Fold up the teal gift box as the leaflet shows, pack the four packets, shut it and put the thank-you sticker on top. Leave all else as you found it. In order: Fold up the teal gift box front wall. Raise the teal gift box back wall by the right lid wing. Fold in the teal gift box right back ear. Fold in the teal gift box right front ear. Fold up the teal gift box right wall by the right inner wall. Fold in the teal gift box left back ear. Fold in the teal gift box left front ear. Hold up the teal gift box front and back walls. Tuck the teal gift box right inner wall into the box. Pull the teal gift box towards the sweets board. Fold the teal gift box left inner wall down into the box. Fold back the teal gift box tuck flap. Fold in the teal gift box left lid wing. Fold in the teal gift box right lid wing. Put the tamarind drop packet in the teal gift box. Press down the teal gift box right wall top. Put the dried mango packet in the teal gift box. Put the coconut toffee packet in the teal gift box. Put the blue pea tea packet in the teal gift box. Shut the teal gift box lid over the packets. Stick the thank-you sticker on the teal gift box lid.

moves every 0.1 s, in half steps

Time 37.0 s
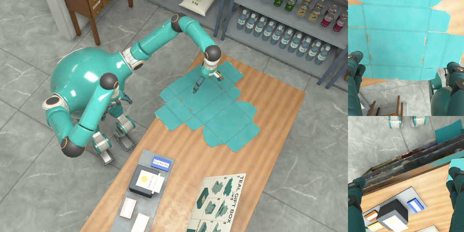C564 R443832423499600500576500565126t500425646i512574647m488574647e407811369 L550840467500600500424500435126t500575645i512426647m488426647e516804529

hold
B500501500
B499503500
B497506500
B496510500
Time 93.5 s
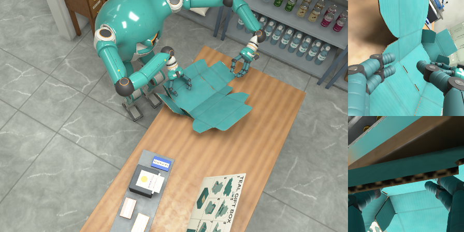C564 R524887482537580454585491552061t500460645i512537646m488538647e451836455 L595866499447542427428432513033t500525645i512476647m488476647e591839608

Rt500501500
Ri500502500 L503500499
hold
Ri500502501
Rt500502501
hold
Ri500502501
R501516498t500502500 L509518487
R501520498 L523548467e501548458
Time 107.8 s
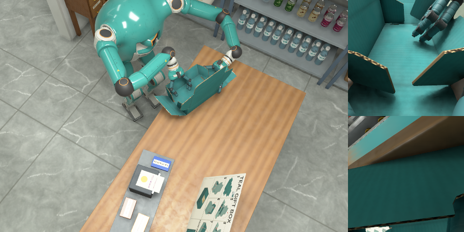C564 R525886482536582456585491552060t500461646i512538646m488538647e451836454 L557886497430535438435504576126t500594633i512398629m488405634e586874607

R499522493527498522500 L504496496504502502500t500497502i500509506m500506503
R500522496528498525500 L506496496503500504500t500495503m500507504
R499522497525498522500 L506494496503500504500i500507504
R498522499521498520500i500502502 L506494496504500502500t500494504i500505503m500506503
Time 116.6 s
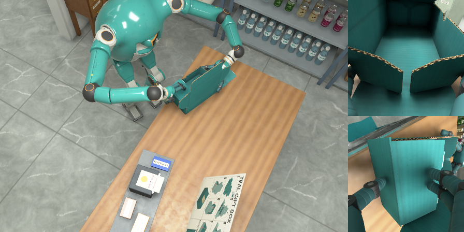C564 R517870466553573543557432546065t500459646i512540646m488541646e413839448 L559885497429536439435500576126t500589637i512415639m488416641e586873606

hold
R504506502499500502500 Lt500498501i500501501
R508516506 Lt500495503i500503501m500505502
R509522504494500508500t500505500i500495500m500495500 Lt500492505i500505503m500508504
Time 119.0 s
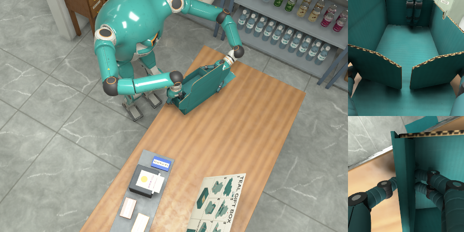C564 R515883464508600506577490563019t500484643i512520646m488520645e437829451 L559885497429536439435500576126t500587638i512415639m488417641e586872606

R498496499510500489500t500507498i500492498m500492498 Lt500499501i500499500m500502501
R502498501501500498500t500508498i500492498m500493498 Lt500499500m500501500
R504500502490500511500t500508498m500494499 Lt500499500i500499499
R505504503484500519500t500509497i500493498m500494498 Lt500499500
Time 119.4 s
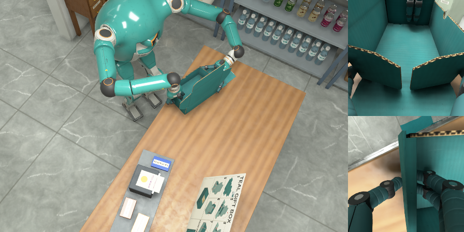C564 R515883464509599507577489563010t500487642i512514645m488514644e436830450 L559885497429536439435500576126t500588637i512413638m488416640e586872606

R505504503483500521500t500510496i500492498m500493498 Lt500499501i500501501m500502501
R502502501t500511496i500492498m500492498 Lt500496503i500504503m500505503
R500498500504500497500t500512495i500493498 Lt500491505i500508504m500508504
R498496499512500486500t500513495i500493498m500493499 Lt500489506i500509504m500510504
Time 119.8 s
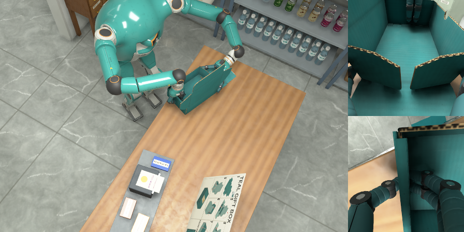C564 R515883464500600500578500563005t500489643i512511644m488511644e441829452 L559885497429536439435500576126t500589637i512413639m488416641e586872606

R498496499513500482500t500514494i500491497m500492498e462506490 Lt500492504i500505502m500506503
R500498500512500486500t500515493i500490496m500491496 Lt500496502i500501500m500504502
Rt500516492i500488495m500489495 Lt500497502i500499500m500503502
Rt500517492m500488495 Lt500498501m500504502
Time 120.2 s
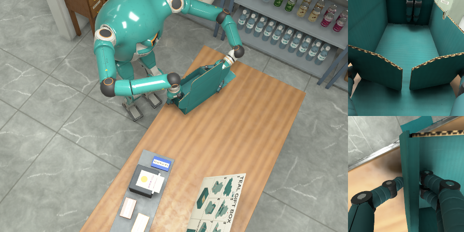C564 R515883464510599509577487562004t500490643i512511645m488511645e435830450 L559885497429536439435500576126t500587638i512415639m488417641e586872606

R501498503t500517491i500487495
Rt500518491m500487495 Lt500498501m500503501
Lt500499501m500502501
Li500500499
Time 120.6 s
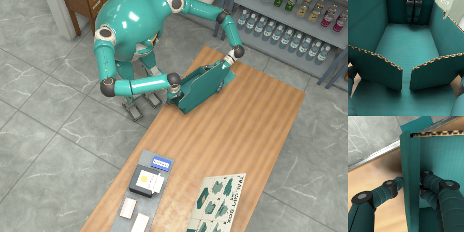C564 R515883464510599509577486562004t500490643i512511645m488511645e435830450 L559885497429536439435500576126t500588637i512414639m488417641e586872606

Rt500509496i500493497m500493497 Li500500499m500503502
Rt500499500i500499500m500500499 Lm500502501
Rt500499500i500501500m500501500 Li500499500m500503501
Rt500498500i500503500m500503500 Lt500498501i500500501
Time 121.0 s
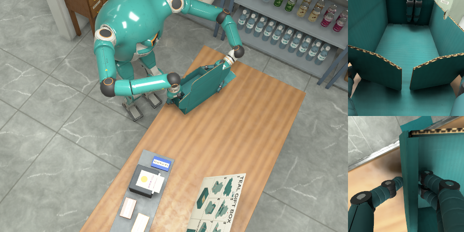C564 R515883464510599509577486562007t500488644i512512646m488512645e435830450 L559885497429536439435500576126t500589637i512414638m488416641e586872606

Rt500498500i500504500m500504500 Li500501501
Rt500492500i500509500m500509500 Lm500503502
Rt500487501i500512500m500512501 Lt500497502m500504502
Rt500486501i500512500m500512501 Lt500496502
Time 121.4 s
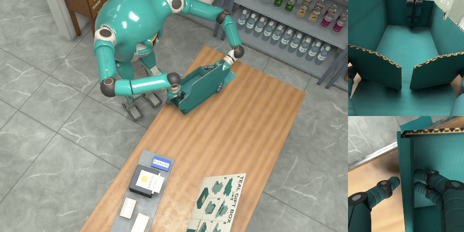C564 R515883464511599509577486562026t500479644i512522646m488522646e435830450 L559885497429536439435500576126t500589637i512414639m488416641e586873606

Rt500493501i500509500m500509500 Lt500497502
Ri500506500m500506500 Lm500503502
Ri500503500
Rt500501500i500501500m500501500 Lt500498501
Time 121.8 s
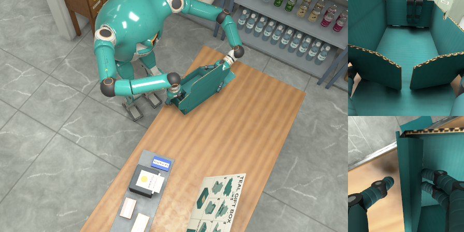C564 R515883464511599509577486562042t500472645i512531646m488531646e435830450 L559885497429536439435500576126t500588637i512414639m488416641e586873606

Ri500498500m500498500 Lt500499501i500499500m500502501
Ri500497500m500497500
Ri500496500m500496500 Lm500501500
Ri500496500m500496500 Li500501500
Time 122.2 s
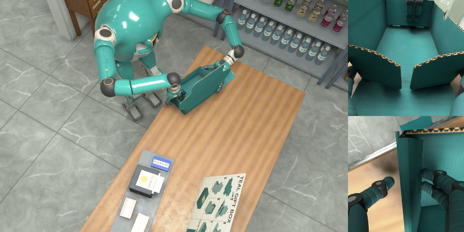C564 R515883464511599509577486562041t500473645i512530646m488530647e435830450 L559885497429536439435500576126t500589637i512412638m488416641e586873606

Ri500496500m500496500 Li500501500
Ri500496500m500496500 Lt500499500
R499502497i500496500m500496500
Ri500496500m500496500 Lm500501500
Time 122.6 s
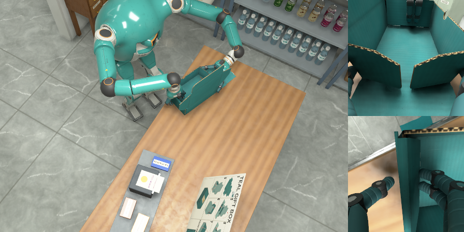C564 R515883464511599509577486562038t500473645i512527647m488527647e435830450 L559885497429536439435500576126t500589637i512413638m488416640e586873606

Lm500501501
R500500500 Lt500496502i500502501m500503501
Lt500494503i500504502m500505502
Rt500504501 Lm500505502
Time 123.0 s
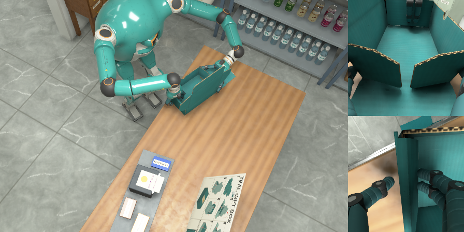C564 R515883464511599509577486562035t500473645i512525647m488525647e435830450 L559885497429536439435500576126t500588637i512413638m488416640e586873606

Rt500504500i500499500m500499500 Lt500494504i500505503m500506503
Rt500505500 Lt500492505i500506503m500507504
Rt500506500i500500499 Lm500507504
Ri500500499 Lt500494503i500503501m500505502
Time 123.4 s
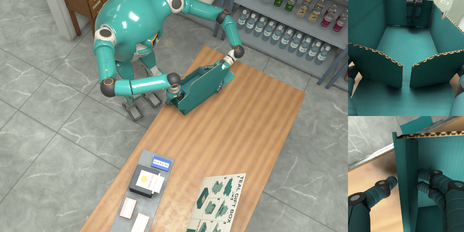C564 R515883464511599509577486562030t500479646i512525647m488525647e435830450 L559885497429536439435500576126t500586639i512416640m488418642e586873606

R498502499t500505500i500499500 Lt500497502i500499500m500503502
Rt500505500i500501501 Lt500498501m500502501
Rt500504499i500497500m500496499 Lt500499501i500498500
Rt500512495i500490497m500488497 Lt500499500i500499500m500502501
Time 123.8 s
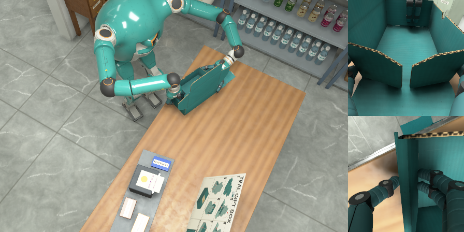C564 R515883464511599509577486562026t500483646i512526647m488525647e434830450 L559885497429536439435500576126t500587638i512415640m488417642e586872606

Rt500519490i500484495m500482494 Lm500501501
Rt500520490i500485495m500482494 Lt500499500m500501500
Rt500518491i500488496m500486495
Rt500515494i500492498m500490497 Lm500502501
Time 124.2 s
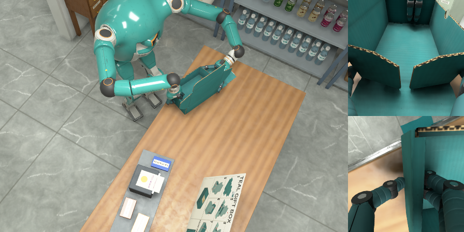C564 R514883464510599509577487562004t500492642i512514643m488513644e434830450 L560885497429536439435500576126t500588637i512412638m488416640e586872606

hold
Rt500515493i500491497m500489496
Rt500516492i500490496m500487495 Li500502501m500502501
Ri500489496
Lt500499501
R503504504 Li500501500m500501500
R503510504 Lt500501500i500499500m500499500
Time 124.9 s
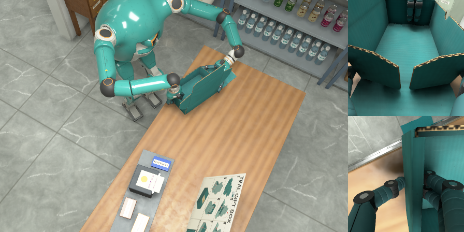C564 R514884464510599509577487562004t500493643i512514644m488513645e434830450 L560885497429536439435500576126t500589637i512412638m488415640e586872606

L499500502t500502498i500498498m500498498
R502504501 L504498504t500503497i500497498m500497498
L513496509t500504496i500496497m500496497
L520492514t500510491i500489493m500486491
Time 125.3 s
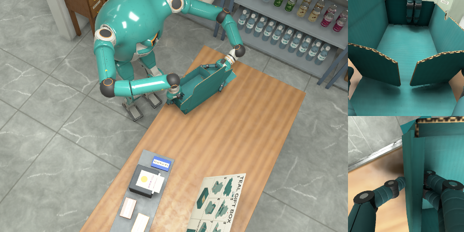C564 R515884464511599509577486562004t500493643i512514644m488514645e434831450 L561884498429536439435500576126t500592634i512409636m488412638e586872607

L526480520t500508494i500491494m500488492
L528468530t500496504i500504502m500508505
L513458554t500488509i500512507m500511506
L491452572500502500500t500486510i500512507m500510506e503460569
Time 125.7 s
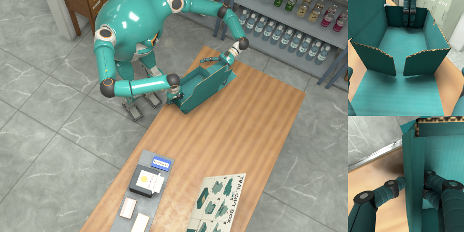C564 R515884464511599509577486562004t500493643i512514644m488514645e434831450 L565877508429536439435500576126t500590636i512410636m488412638e587868613

L463438551t500487509i500510507m500508505e504454549
L440428512503504499500t500490507i500512508m500512508e507458513
R500504500 L426430478503506499500t500490506i500511507m500512507e512470472
L423438457501506498500t500499501i500502501m500502501
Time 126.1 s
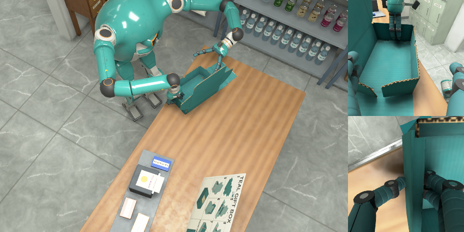C564 R515884464511599509577486562004t500493643i512514644m488514645e434831450 L554864510428537441437500577126t500579643i512421644m488422645e589859617

L424452442502506496500t500490504i500507503m500507503
L424462433502506496500t500499501i500504502m500503501
L425476427502508496500i500501501m500501500
L429488422502508496500t500492503i500508504m500508504
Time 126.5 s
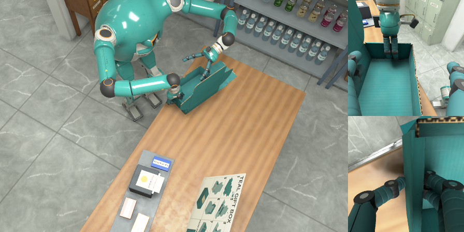C564 R515884464511599509577486562004t500493643i512514644m488514645e434831450 L535855494426541447442500581126t500575646i512425646m488426646e590857597

L434502418504508496500t500500499i500501501m500500501e482492393
L435512416504510496500t500501499e474492395
L439522420503510495500
L447530431502506496500
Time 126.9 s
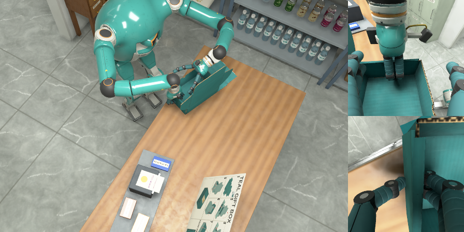C564 R515884464511599509577486562004t500493643i512514644m488514645e434831450 L523857478424544453448500585126t500574645i512427647m488427647e585856574

L454528445501502498500t500501500
L462522461
L477512479
L494504495500500500500
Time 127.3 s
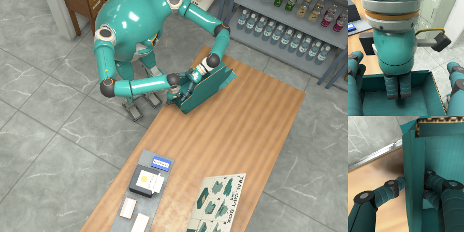C564 R515884464511599509577486562004t500493643i512514644m488514645e434831450 L514862469423545454449500586126t500575645i512426647m488426647e580858564

hold
hold
hold
hold
L502510501
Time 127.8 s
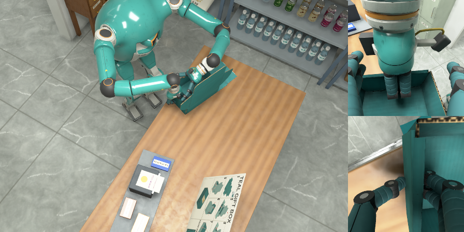C564 R515884464511599509577486562004t500493643i512514644m488514645e434831450 L514862469423545455449500586126t500575645i512426647m488426647e580858564

L504518502
Rt500515493m500486494 L502520501
L500516500
L500516500
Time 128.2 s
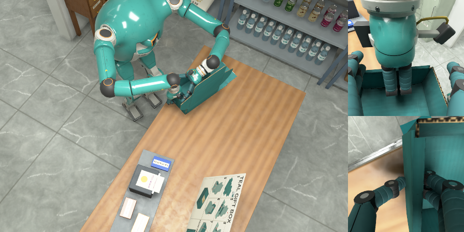C564 R515884464511599509577486562004t500493643i512514644m488514645e434831450 L515866470423545455449500586126t500575645i512426647m488426647e580861565

L500514500
L501512498
L501514498
L501516498
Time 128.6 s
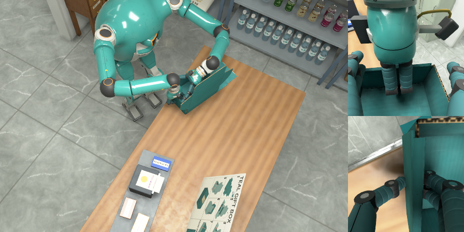C564 R515884464511599509577486562004t500493643i512514644m488514645e434831450 L515868470423545454449501586126t500575645i512426647m488426647e580862566

L500518500m500500499
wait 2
L503514499
hold
Lm500500501
hold
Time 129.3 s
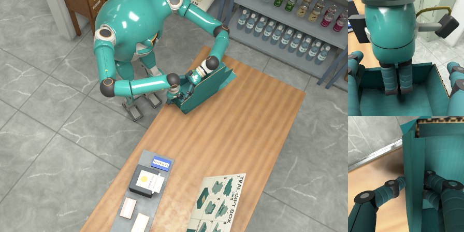C564 R515884464511599509577486562004t500493643i512514644m488514645e434831450 L515868470424545453449503586126t500575645i512426647m488426646e580863566

L503514499
L503522499
L503528499m500501500
L503528499
